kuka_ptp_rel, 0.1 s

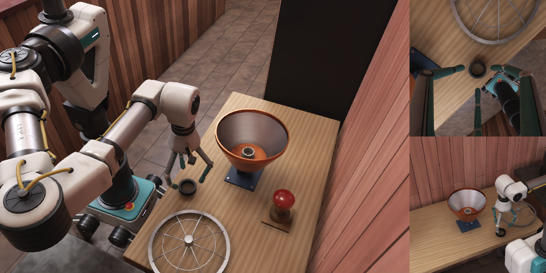R joints 91 50 -91 139 85 -89 -98, 421 -124 60, 0 0 -100, -99 -13 0, 73, tips 0 -44 200, 37 21 199, -37 21 199. Torso joints 294. Camera 665 -624 793, -25 66 -71, 94 35 0

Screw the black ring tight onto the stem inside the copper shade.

PTP_REL {A1 -1.10, A2 -0.15, A3 -0.80, A4 -0.35, A5 -1.70, A6 0.58, A7 -0.06}
GRIP(76.0)
